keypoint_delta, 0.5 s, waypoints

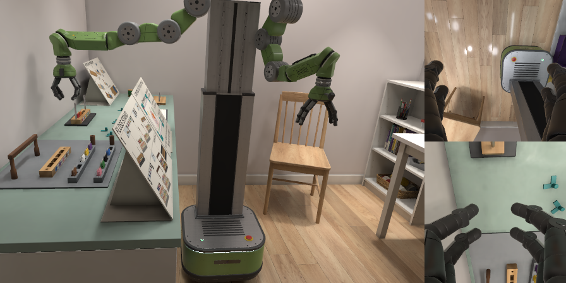R -657 330 1464, 1 100 1, 99 -1 13, 40, tips 18 -28 146, 18 28 146, -18 28 146, -18 -28 146. L 454 329 1268, 0 100 0, -99 0 -13, 126, tips 18 74 147, 18 -74 147, -18 -74 147, -18 74 147. Base. Camera 502, 2 33 94, 100 -6 0

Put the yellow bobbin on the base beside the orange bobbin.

R556512406498499514498500515t500499500i500500500m500501500r500499500 L501501495500501501500501501 B500500500
